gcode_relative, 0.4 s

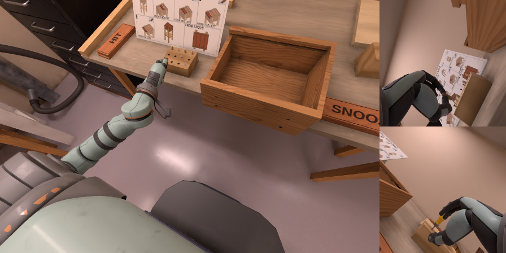R 568 -274 869, 68 19 -71, 69 18 71, 43, tips 13 12 105, 18 67 106, 4 67 105. L 512 336 798, 75 33 -57, -64 14 -76, 0, tips 15 -29 90, 16 -46 92, 5 -36 58. Base. Head 27 50. Camera 221 35 1179, 30 29 -91, 43 -89 -15

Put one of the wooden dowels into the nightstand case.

T1 G91 G1 X-0.1 Y-0.4 Z-0.1 A0.0 B0.0 C0.0 S42.7
T2 G91 G1 X-45.2 Y-58.4 Z-19.2 A5.4 B-15.0 C-1.4 S0.5
